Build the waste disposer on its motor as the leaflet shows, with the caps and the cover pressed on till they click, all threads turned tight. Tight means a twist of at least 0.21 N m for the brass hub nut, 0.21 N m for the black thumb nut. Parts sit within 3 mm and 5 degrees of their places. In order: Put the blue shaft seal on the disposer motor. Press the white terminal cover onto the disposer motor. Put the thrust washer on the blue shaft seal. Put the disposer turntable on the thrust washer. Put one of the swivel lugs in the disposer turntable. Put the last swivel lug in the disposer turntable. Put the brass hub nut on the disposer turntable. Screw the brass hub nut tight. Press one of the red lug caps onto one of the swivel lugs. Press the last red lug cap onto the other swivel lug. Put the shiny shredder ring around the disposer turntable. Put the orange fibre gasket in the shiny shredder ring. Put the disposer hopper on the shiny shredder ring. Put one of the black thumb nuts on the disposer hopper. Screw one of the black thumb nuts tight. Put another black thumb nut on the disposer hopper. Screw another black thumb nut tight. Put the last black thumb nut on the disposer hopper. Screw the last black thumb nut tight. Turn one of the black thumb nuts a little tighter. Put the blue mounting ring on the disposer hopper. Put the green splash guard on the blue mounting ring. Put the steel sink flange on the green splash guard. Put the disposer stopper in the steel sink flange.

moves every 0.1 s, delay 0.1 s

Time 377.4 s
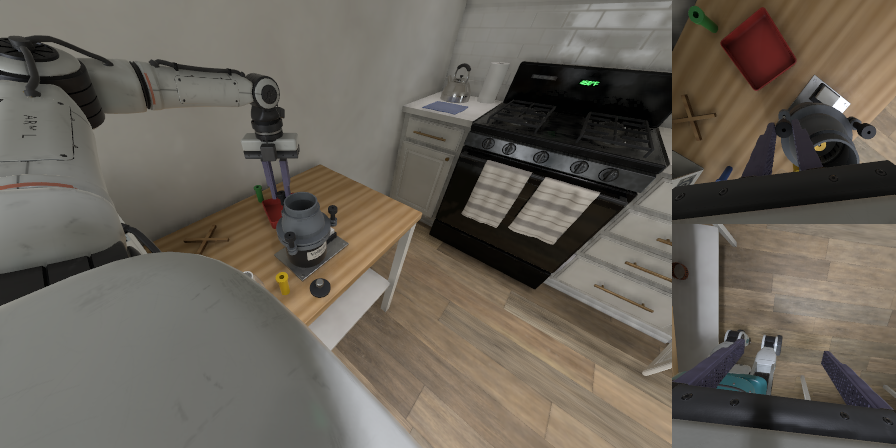C542 R582552237500600500571500429128e609497167 L465592385500600500600500501027e415512330 E545542

hold
hold
L500500500
L500501500
L500502500
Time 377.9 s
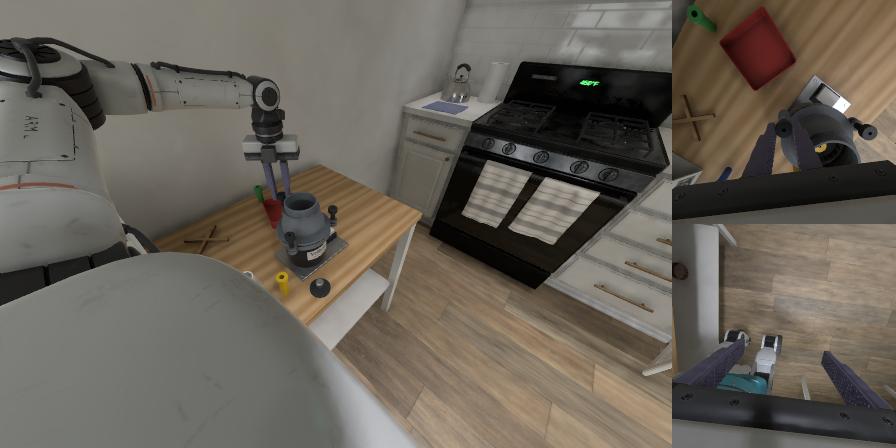C542 R582552237500600500571500429128e609497167 L465592385500600501600500501027e415512330 E545542

L500502500500500501500
L500503500
L500504500
L500505500
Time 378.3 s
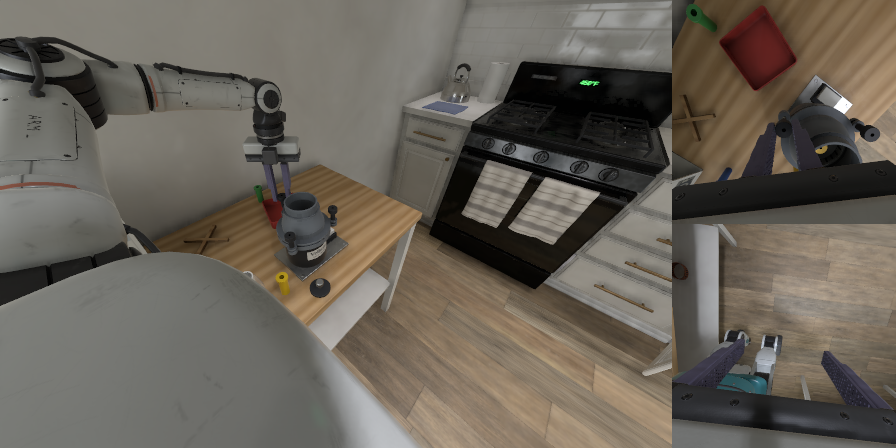C542 R582552237500600500571500429128e609497167 L465594385499600501600501501027e416512330 E545542

L500505500
L500504500
L500503500
hold
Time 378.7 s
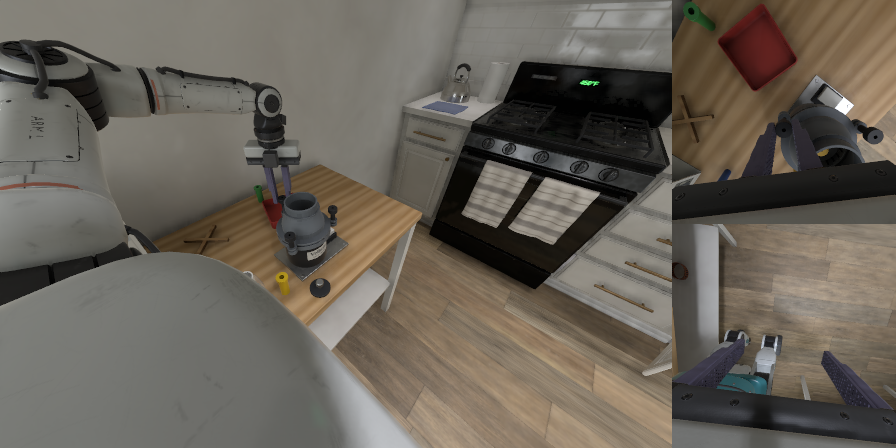C542 R582552237500600500571500429128e609497167 L465596385499600501600501501027e416513330 E545542

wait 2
L500501500
L500503500
L500504500
L500504500
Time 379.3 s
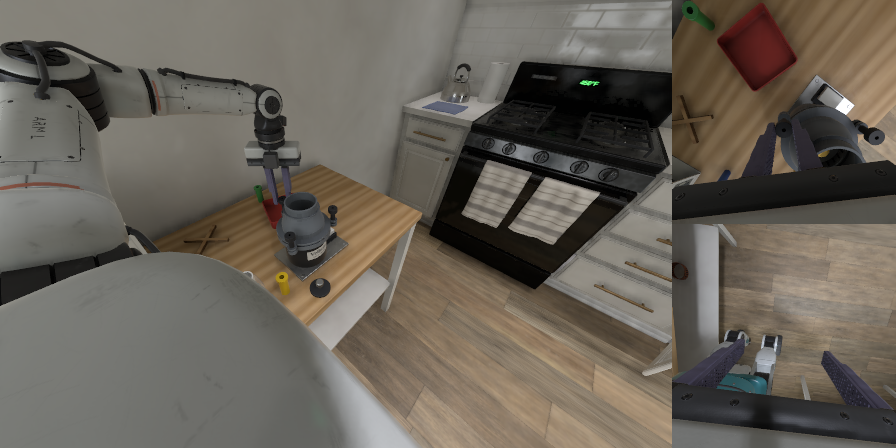C542 R582552237500600500571500429128e609497167 L465596386499600501600501501027e416513331 E545542

hold
hold
L500502499499522500500
L500502499499545500500
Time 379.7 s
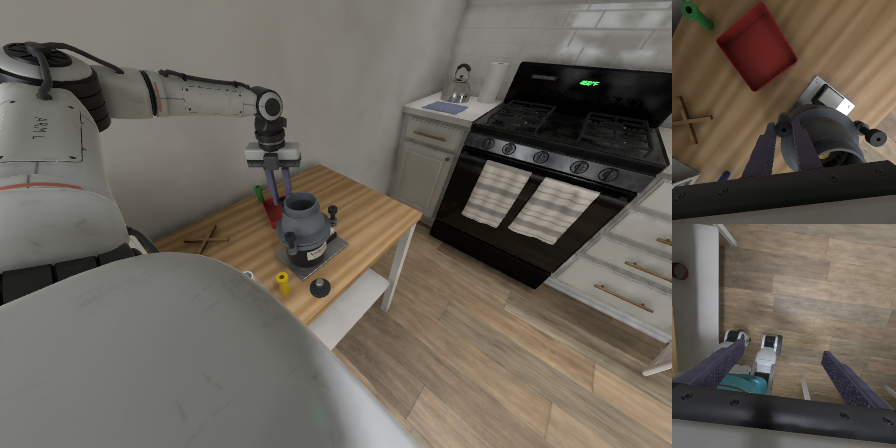C542 R582552237500600500571500429128e609497167 L465597386499600501600501501027e416513331 E545542

L500502499499552500500
L500502499499553501500
L500502499500554501500
L501502499500554501500
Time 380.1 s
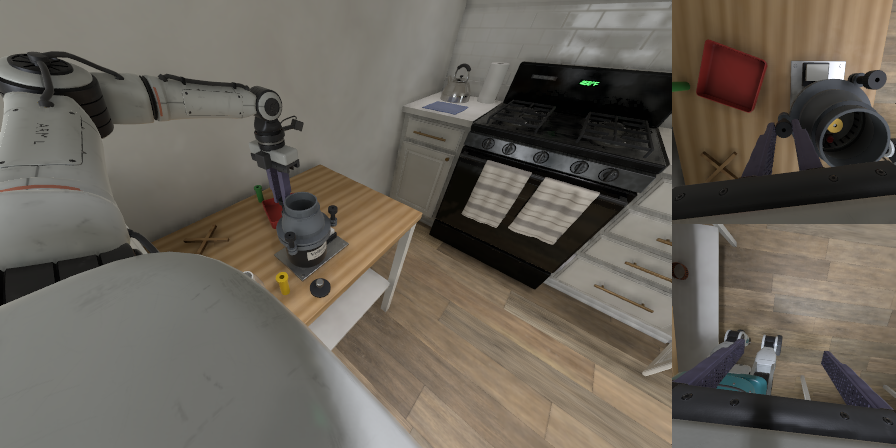C542 R582552237500600500571500429128e609497167 L465597386500600500575501434027e415516331 E545542

L501502499500554501500
L501502499500554500500
L501501499500554501500
L501501498500554501500
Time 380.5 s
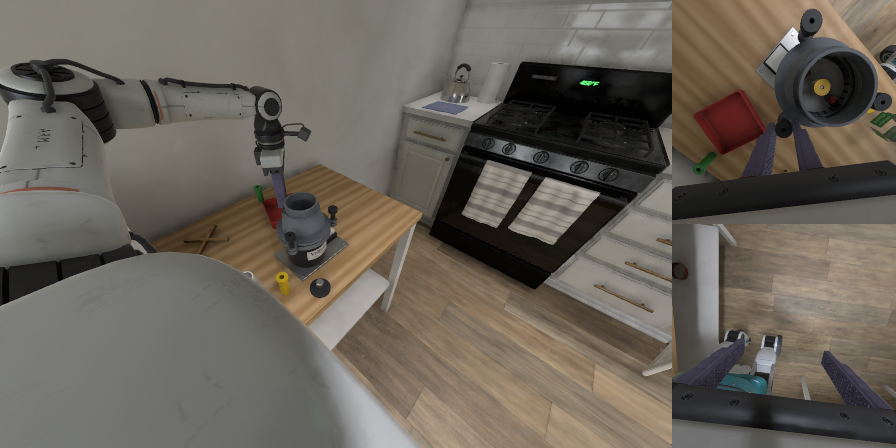C542 R582552237500600500571500429128e609497167 L465597386500600501504501400027e414518331 E545542

L501501498499554500500
L501501498499553500500
L501501498499553500500
L501501498499554501500
